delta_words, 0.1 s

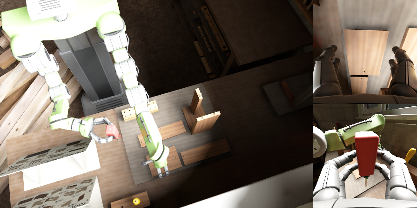R -237 1123 321, 97 17 -17, -17 0 -99, 35, tips 19 -23 145, 18 28 147, -18 28 146, -18 -23 145. L -11 1324 211, 0 100 0, -33 0 95, 126, tips 18 74 146, 18 -74 146, -18 -74 146, -18 74 146. Base. Camera 2208, -2 92 38, 100 2 0

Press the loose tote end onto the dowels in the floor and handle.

R up 1 tipaway 0 close 15t500538479i498446468m498446468r499549465 L down 2 away 1 tipaway 0t500500500i500500500m500500500r500500500 B500500500
